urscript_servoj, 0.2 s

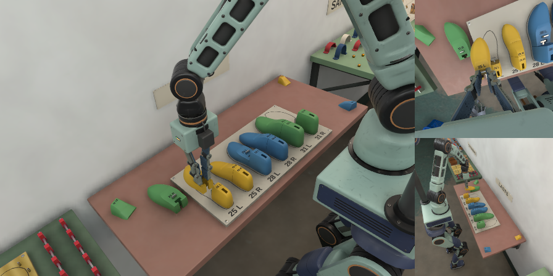R joints -38 24 5 117 -3 39 49, 347 288 135, 0 1 -100, -7 -100 -1, 15. Torso joints 376. Base. Camera -107 615 724, 60 -48 -64, -68 -73 -10
servoj([-0.6627, 0.4264, 0.0854, 2.0343, -0.0506, 0.6768, 0.8500])
rq_move(227)
set_torso([0.376])
set_base([0.000, 0.000, 0.0000])

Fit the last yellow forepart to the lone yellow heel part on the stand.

servoj([-0.5878, 0.4426, 0.0833, 2.0573, -0.0671, 0.6401, 0.7305])
rq_move(254)
